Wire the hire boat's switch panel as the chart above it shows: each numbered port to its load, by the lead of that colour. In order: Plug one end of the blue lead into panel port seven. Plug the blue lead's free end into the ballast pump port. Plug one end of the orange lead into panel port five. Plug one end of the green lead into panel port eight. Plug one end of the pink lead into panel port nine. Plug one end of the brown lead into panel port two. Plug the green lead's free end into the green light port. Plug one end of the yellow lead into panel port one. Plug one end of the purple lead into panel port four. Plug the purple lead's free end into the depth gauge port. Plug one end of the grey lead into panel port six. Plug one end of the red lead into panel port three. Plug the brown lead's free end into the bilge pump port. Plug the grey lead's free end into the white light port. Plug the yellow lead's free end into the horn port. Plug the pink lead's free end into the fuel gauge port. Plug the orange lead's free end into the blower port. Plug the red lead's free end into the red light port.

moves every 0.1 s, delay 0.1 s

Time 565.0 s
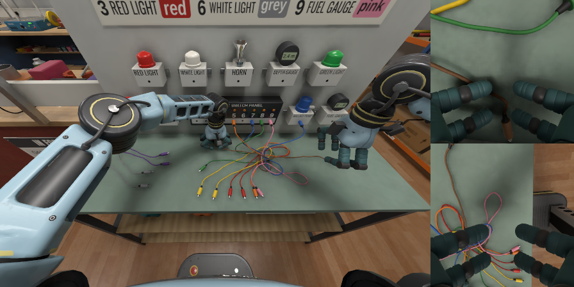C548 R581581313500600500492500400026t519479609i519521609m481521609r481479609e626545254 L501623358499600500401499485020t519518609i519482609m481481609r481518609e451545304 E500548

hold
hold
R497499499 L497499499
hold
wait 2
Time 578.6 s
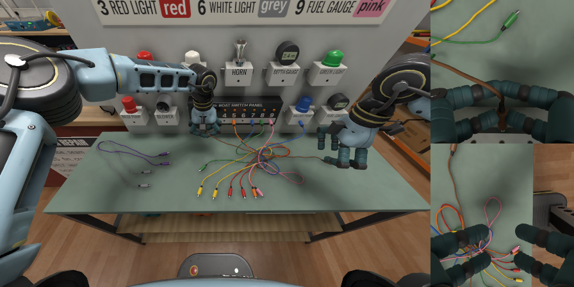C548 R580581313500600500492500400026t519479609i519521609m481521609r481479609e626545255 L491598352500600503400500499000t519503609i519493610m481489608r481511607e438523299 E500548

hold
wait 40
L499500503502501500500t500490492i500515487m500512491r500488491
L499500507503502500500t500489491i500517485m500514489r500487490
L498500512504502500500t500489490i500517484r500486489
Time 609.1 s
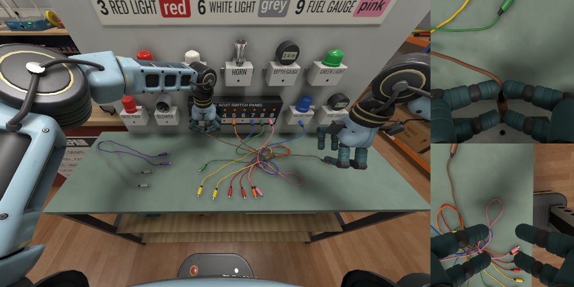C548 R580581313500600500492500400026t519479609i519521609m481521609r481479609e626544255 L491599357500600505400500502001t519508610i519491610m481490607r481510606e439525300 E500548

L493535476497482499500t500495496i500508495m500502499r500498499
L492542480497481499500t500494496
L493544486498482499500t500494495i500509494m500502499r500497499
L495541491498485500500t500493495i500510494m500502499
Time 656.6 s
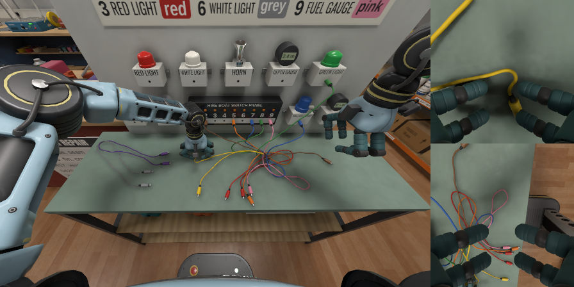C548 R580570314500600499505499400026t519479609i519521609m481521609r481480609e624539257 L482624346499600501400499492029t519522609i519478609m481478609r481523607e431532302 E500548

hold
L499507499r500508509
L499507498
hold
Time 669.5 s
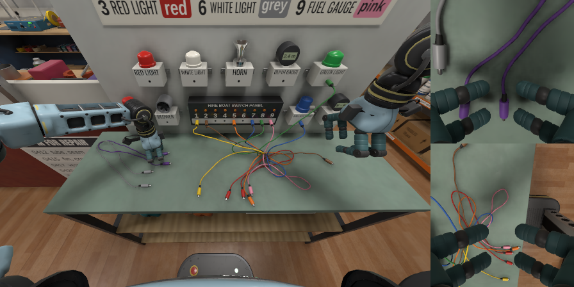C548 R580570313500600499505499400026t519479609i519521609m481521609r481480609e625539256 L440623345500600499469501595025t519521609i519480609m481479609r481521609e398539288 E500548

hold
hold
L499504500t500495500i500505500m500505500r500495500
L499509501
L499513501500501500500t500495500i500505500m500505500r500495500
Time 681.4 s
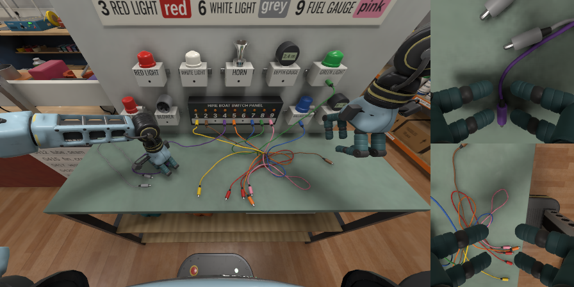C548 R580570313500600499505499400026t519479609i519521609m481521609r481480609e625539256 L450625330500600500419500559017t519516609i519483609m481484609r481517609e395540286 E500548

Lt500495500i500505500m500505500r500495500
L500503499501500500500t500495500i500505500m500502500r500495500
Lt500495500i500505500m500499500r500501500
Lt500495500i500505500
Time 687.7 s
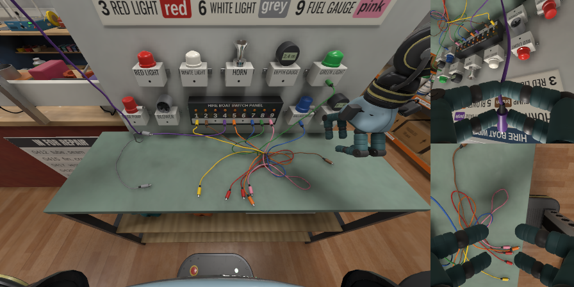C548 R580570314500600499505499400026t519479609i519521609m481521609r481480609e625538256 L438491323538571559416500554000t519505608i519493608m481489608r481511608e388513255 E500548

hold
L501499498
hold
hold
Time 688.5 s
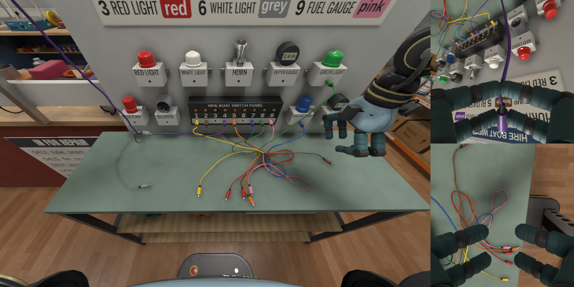C548 R580570314500600499505499400026t519479609i519521609m481521609r481480609e625539256 L439491322538571560416500554000t519505608i519493608m481489608r481511608e388513255 E500548

hold
hold
hold
hold
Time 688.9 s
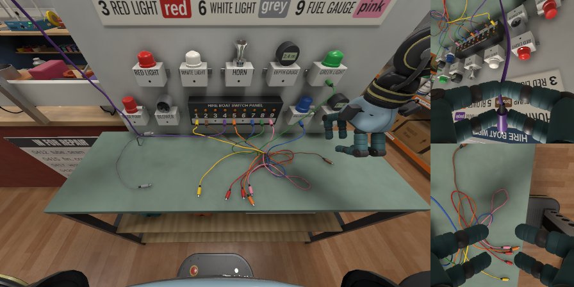C548 R580570314500600499505499400026t519479609i519521609m481521609r481480609e625539256 L439491323538571559416500554000t519505608i519493608m481489608r481511608e388513256 E500548

hold
hold
hold
hold
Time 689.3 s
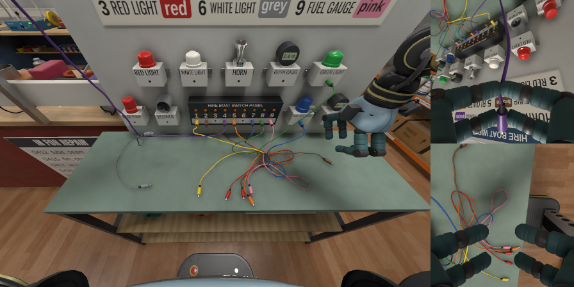C548 R580570314500600499505499400026t519479609i519521609m481521609r481480609e625539256 L439491323538571559416500554000t519505608i519493608m481489608r481511608e388513256 E500548

hold
hold
hold
hold
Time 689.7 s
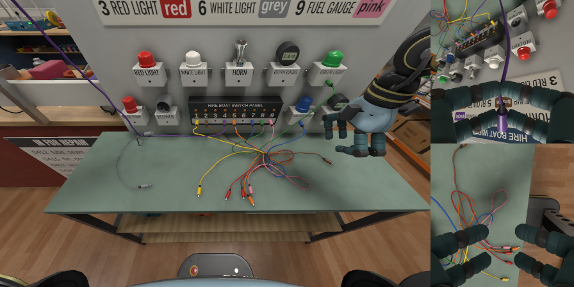C548 R580570314500600499505499400026t519479609i519521609m481521609r481480609e625539256 L439491323538571559416500554000t519505608i519493608m481489608r481511608e388513256 E500548

hold
hold
hold
L498488502502499499500
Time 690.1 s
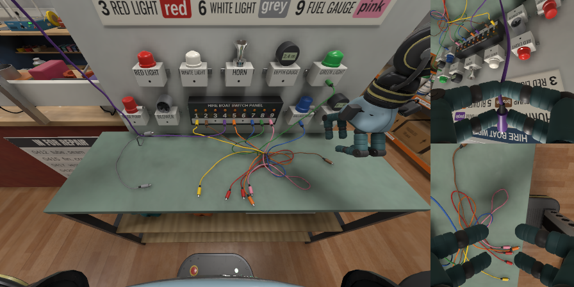C548 R580570314500600499505499400026t519479609i519521609m481521609r481480609e625539256 L439491323538571559416500554000t519505608i519493608m481489608r481511608e388513256 E500548

L497477505503499498500
L496464509504498498500
L496458511505498497500
L496458511505497497500
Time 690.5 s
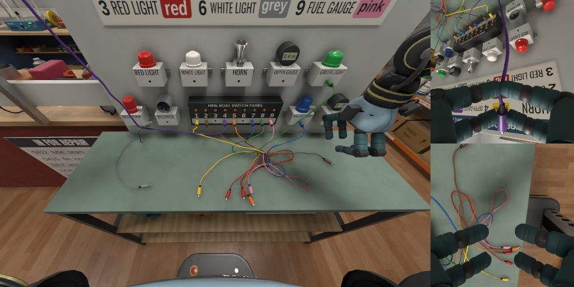C548 R580570314500600499505499400026t519479609i519521609m481521609r481480609e625539256 L438483325539569562415500553000t519505608i519493608m481489608r481511608e391510257 E500548

L496463509505497497500
L497475505
hold
hold
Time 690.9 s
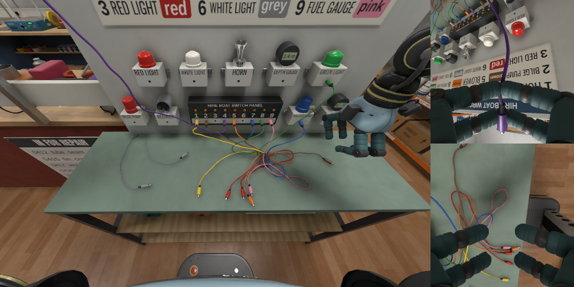C548 R580570314500600499505499400026t519479609i519521609m481521609r481480609e625538256 L437471328539565565414501551000t519505608i519493608m481489608r481511608e399503259 E500548

hold
L499500499501500500500
hold
hold
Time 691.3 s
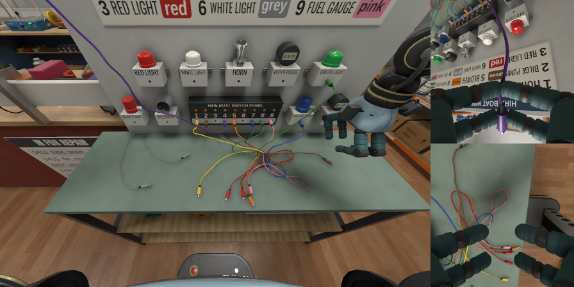C548 R580570314500600499505499400026t519479609i519521609m481521609r481480609e625539256 L436471328539564566414500550000t519505608i519493608m481489608r481511608e399503259 E500548

hold
hold
hold
hold
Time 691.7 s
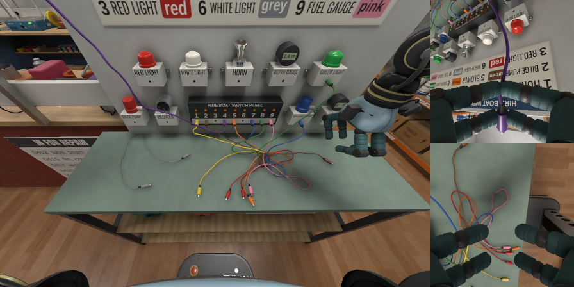C548 R580570314500600499505499400026t519479609i519521609m481521609r481480609e625539256 L436471328539564566414500550000t519505608i519493608m481489608r481511608e399503259 E500548

hold
hold
hold
hold
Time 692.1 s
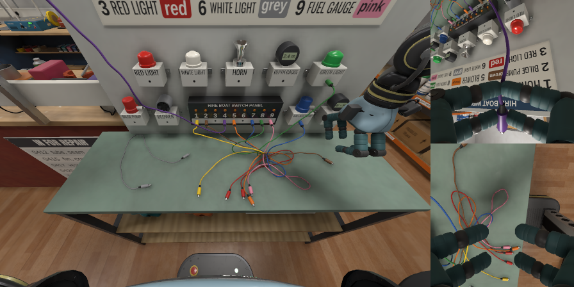C548 R580570314500600499505499400026t519479609i519521609m481521609r481480609e625539256 L436471328539564566414500550000t519505608i519493608m481489608r481511608e399503259 E500548

hold
hold
hold
hold
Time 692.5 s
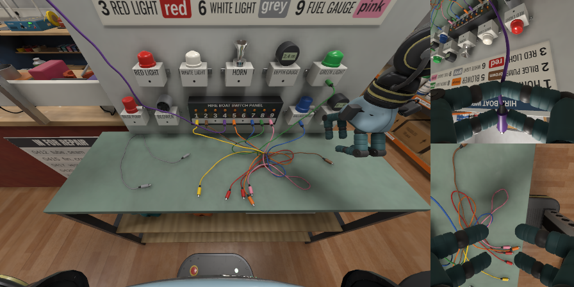C548 R580570314500600499505499400026t519479609i519521609m481521609r481480609e625539256 L436471328539564566414500550000t519505608i519493608m481489608r481511608e399503259 E500548

hold
hold
hold
hold
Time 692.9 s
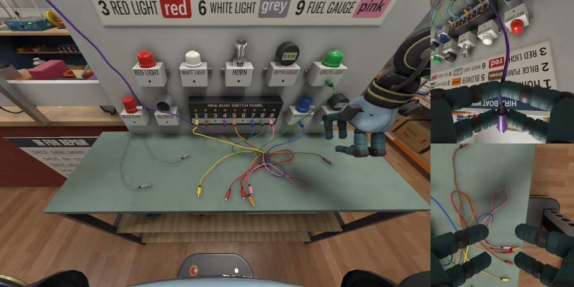C548 R580570314500600499505499400026t519479609i519521609m481521609r481480609e625539256 L436471328539564566414500550000t519505608i519493608m481489608r481511608e399503259 E500548

hold
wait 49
L501501499
L506512499497499502500
L513526500493498504500
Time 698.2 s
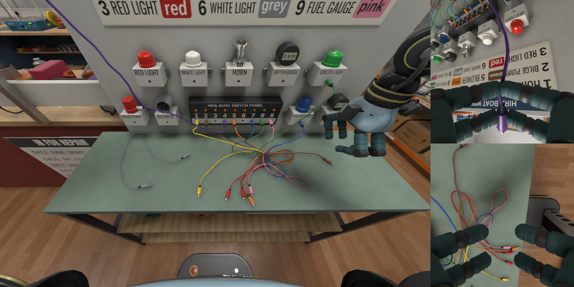C548 R580570314500600499505499400026t519479609i519521609m481521609r481480609e625539256 L436471328539564566414500550000t519505608i519493608m481489608r481511608e399503259 E500548

L523545500488496507500e495506502
L531560501484495509500e496506505
L536570501482495510500e499506508
L538573501480495510500e504504513
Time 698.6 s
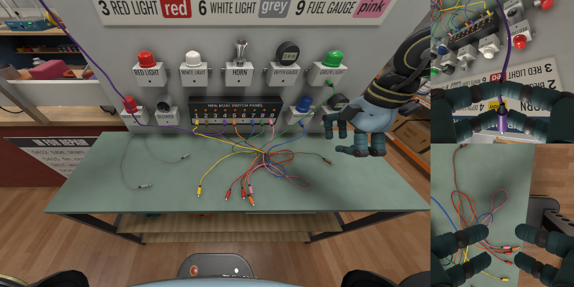C548 R580570314500600499505499400026t519479609i519521609m481521609r481480609e625538256 L443484329532573560412500547000t519505608i519493608m481489608r481511608e397505260 E500548

L540573501479494510500
L541572501478493509500
L543570502478492509500
L545569503478491508500
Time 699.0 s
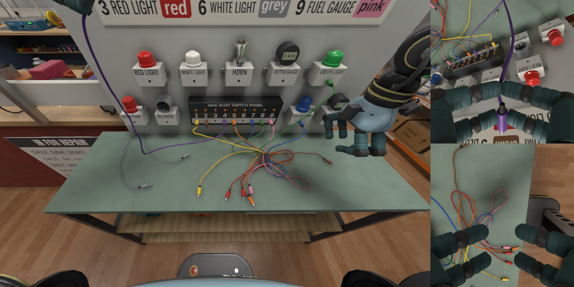C548 R580570314500600499505499400026t519479609i519521609m481521609r481480609e625538256 L454506330520587545409499541000t519505608i519493608m481489608r481511608e400506265 E500548

L546568503477491508500
L545566503478491507500e540500534
L538556503481493506500
L529543502485494504500
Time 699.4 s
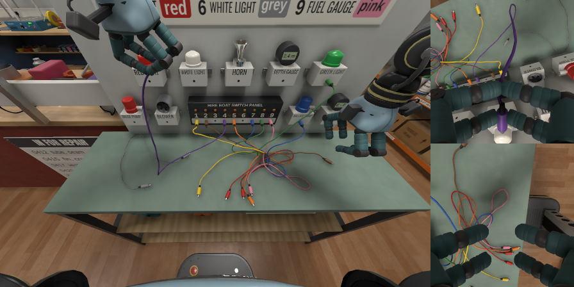C548 R580570314500600499505499400026t519479609i519521609m481521609r481480609e625538256 L471533331505598519405499530000t519505608i519493608m481489608r481511608e411505276 E500548

L517525500
L507512499496498500500
hold
hold
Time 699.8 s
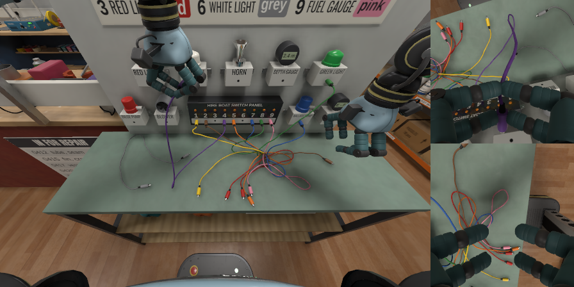C548 R580570313500600499505499400026t519479609i519521609m481521609r481480609e624538256 L479545331501600506403499525000t519505608i519493608m481489608r481511608e419506282 E500548

L499499499
hold
hold
hold
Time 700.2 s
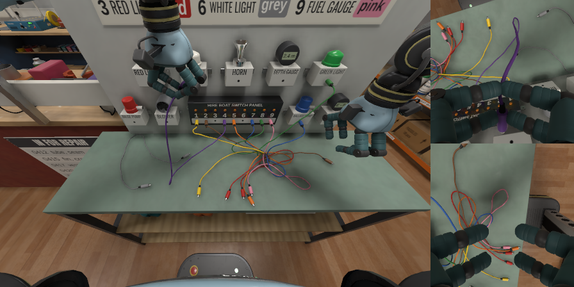C548 R580570313500600499505499400026t519479609i519521609m481521609r481480609e625538256 L479545331501600505403500525000t519505608i519493608m481489608r481511608e419506283 E500548

L498499499
hold
L498499499
hold
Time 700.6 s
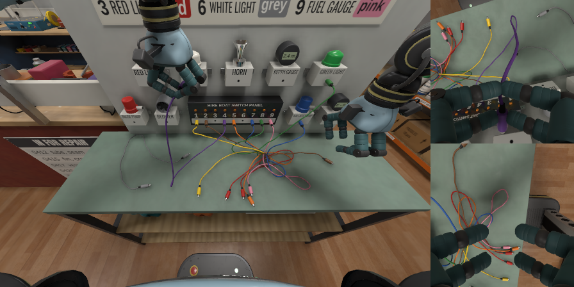C548 R580570313500600499505499400026t519479609i519521609m481521609r481480609e625538256 L479545331501600505403500525000t519505608i519493608m481489608r481511608e419506283 E500548

hold
B500498500
B500491500
B500480500
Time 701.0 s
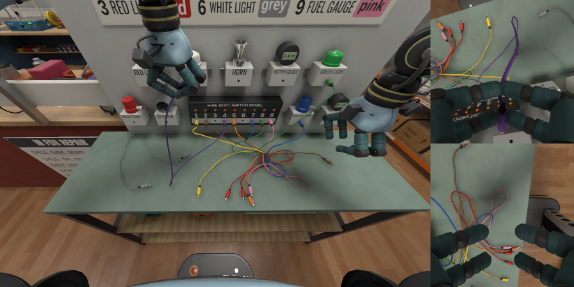C548 R580570313500600499505499400026t519479609i519521609m481521609r481480609e625538256 L479545331501600505403500525000t519505608i519493608m481489608r481511608e419506282 E500548

B501469500
B501459500
B501451500
B501445500
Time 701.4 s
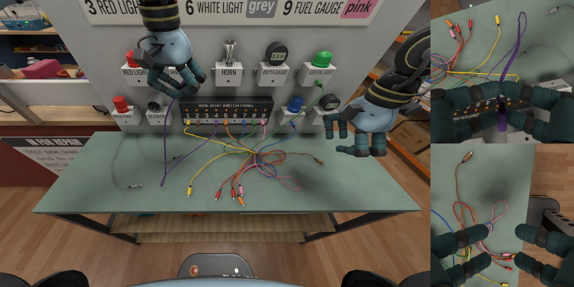C548 R581570313500600499505499400026t519479609i519521609m481521609r481480609e626539256 L479545331502600505403500525000t519505608i519493608m481489608r481511608e420506283 E500548

B501442500
B501439500
B502438500
B502439500
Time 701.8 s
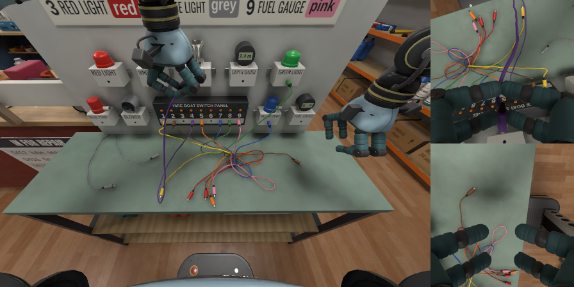C548 R580570313500600499505499400026t519479609i519521609m481521609r481480609e628538256 L479545331501600505403500525000t519505608i519493608m481489608r481511608e422506283 E500548

B501443500
B501449500
B501456500
B501465500
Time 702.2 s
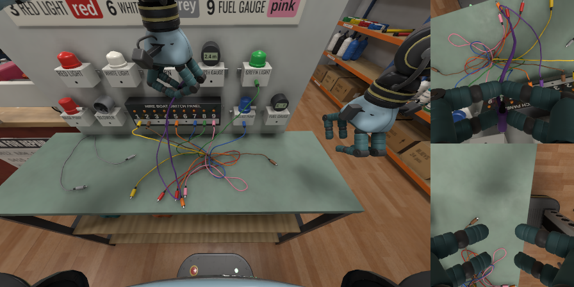C548 R580570313500600499505499400026t519479609i519521609m481521609r481480609e623538256 L479545331501600505403500525000t519505608i519493608m481489608r481511608e418506282 E500548

B500474500
B500485500
hold
hold
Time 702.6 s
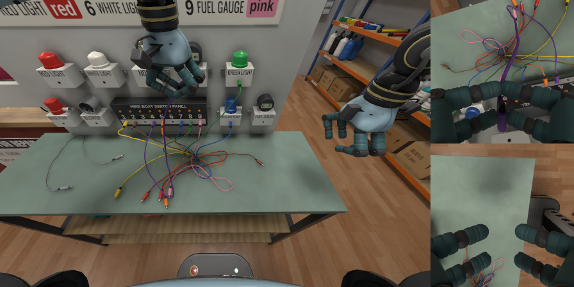C548 R579570313500600499505499400026t519479609i519521609m481521609r481480609e623538256 L478545331501600505403500525000t519505608i519493608m481489608r481511608e417506282 E500548

hold
hold
hold
hold
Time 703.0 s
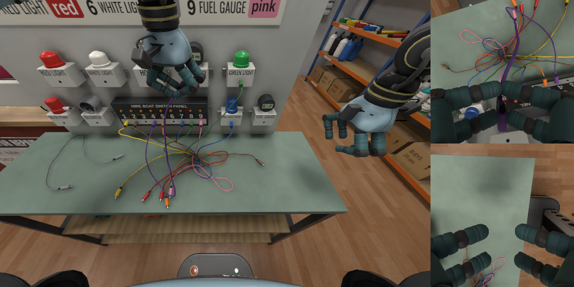C548 R580570313500600499505499400026t519479609i519521609m481521609r481480609e625538256 L479545331502600505403500525000t519505608i519493608m481489608r481511608e419506282 E500548

hold
hold
L503505505499493500500
L509512513499486500500
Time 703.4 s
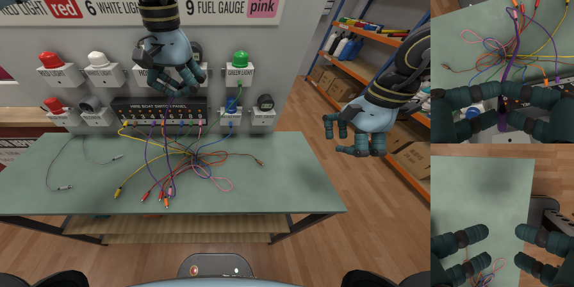C548 R580570313500600499505499400026t519479609i519521609m481521609r481480609e624538256 L479545331501600505403500525000t519505608i519493608m481489608r481511608e419506282 E500548

L513520525498481500500
L513525534498481500500
L508524538499486500500
L503521536500491500500
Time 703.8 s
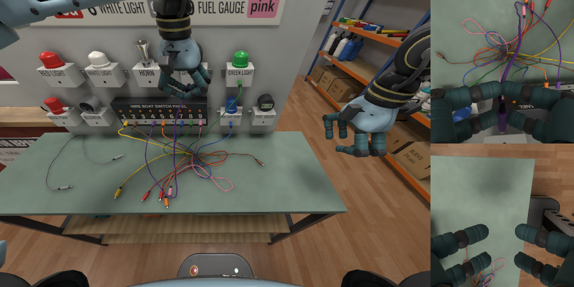C548 R580570313500600499505499400026t519479609i519521609m481521609r481480609e624538256 L483550338500600503400500507000t519505608i519493608m481489608r481511608e425508287 E500548

L499513527
L498507518
L499502509
hold
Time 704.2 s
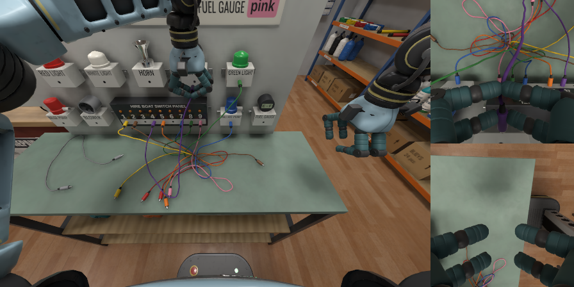C548 R580570313500600499505499400026t519479609i519521609m481521609r481480609e624538256 L484556349500600502400500499000t519505608i519493608m481489608r481511607e432512292 E500548

hold
hold
hold
L499500503501500500500
L499501508502501500500
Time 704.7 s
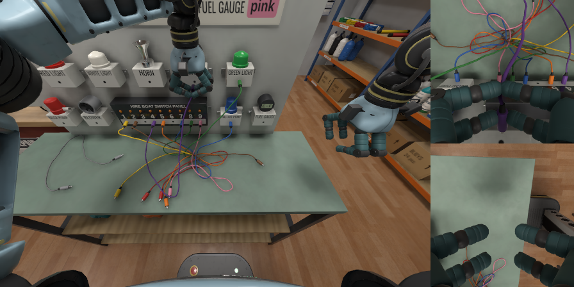C548 R580570313500600499505499400026t519479609i519521609m481521609r481480609e624538256 L484556350500600503400500499000t519505608i519493608m481489608r481511608e433513292 E500548

L499501512
L499501514502501500500
L499500512
L499500508
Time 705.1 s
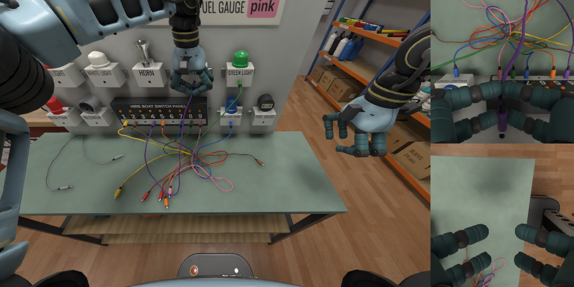C548 R580570313500600499505499400026t519479609i519521609m481521609r481480609e624538256 L484557354500600504400500500000t519505608i519493608m481489608r481511607e435514293 E500548

hold
L499500501
hold
hold
hold
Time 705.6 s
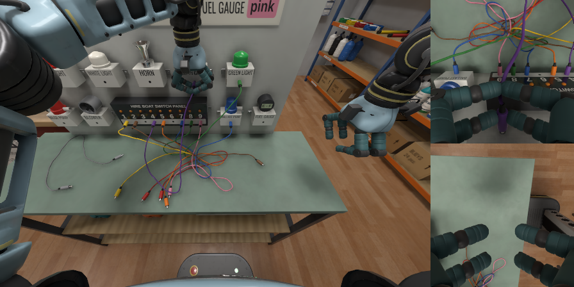C548 R580570314500600499505499400026t519479609i519521609m481521609r481480609e624538256 L484557356500600505400500500000t519505608i519493608m481489608r481511608e437515294 E500548

hold
Lt500490491i500515487m500515488r500485488
Lt500489491i500516486m500516487r500484487
L499500500500500499500t500489490i500516485
L499500501
hold
